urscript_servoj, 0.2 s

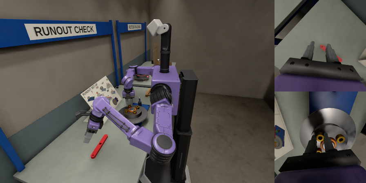R joints 86 29 92 127 50 113 144, 321 -27 971, -1 -1 -100, -99 -12 1, 27. L joints 149 104 42 131 30 105 19, 448 423 1036, 46 19 -87, 37 -93 0, 40. Torso joints 772. Base. Camera 77 903 1551, 16 -89 -43, -99 -16 -4
servoj([1.4940, 0.5063, 1.6071, 2.2102, 0.8770, 1.9733, 2.5047]) # right
rq_move(182) # right
servoj([2.5945, 1.8145, 0.7274, 2.2865, 0.5257, 1.8333, 0.3250]) # left
rq_move(146) # left
set_torso([0.772])
set_base([0.000, 0.000, 0.0000])

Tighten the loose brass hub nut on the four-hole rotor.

servoj([1.4929, 0.5053, 1.6079, 2.2087, 0.8766, 1.9744, 2.5104]) # right
rq_move(209) # right
set_base([0.000, 0.000, 0.0002])
